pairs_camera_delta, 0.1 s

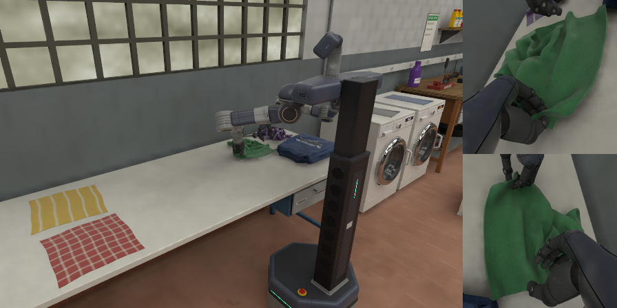R 232 -101 2069, 21 89 40, -98 19 8, 28, tips 15 26 124, 21 69 126, 4 68 125, -13 69 122, -27 71 110. L 60 7 1958, 0 91 42, -12 42 -90, 1, tips 17 -43 122, 21 -60 125, 4 -58 125, -13 -54 121, -28 -56 109. Base. Camera 1611, 0 -92 -40

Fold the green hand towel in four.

R: position x=-6 y=+5 z=-10 rotation rx=+0.2 ry=+0.2 rz=+4.0 grip=+5 thumb thumb_x=+0 thumb_y=-4 thumb_z=+0 index index_x=+0 index_y=+4 index_z=+0 middle middle_x=+0 middle_y=+4 middle_z=+0 ring ring_x=+0 ring_y=+4 ring_z=+0 little little_x=+0 little_y=+4 little_z=+0 | L: position x=-14 y=+5 z=-10 rotation rx=-0.1 ry=+0.0 rz=-0.1 grip=-1 thumb thumb_x=+3 thumb_y=-26 thumb_z=-14 index index_x=-1 index_y=+18 index_z=-8 middle middle_x=+0 middle_y=+9 middle_z=-4 ring ring_x=+0 ring_y=+0 ring_z=+0 little little_x=+0 little_y=+0 little_z=+0 | base forward=+0 left=+0 turn_left=+0.0
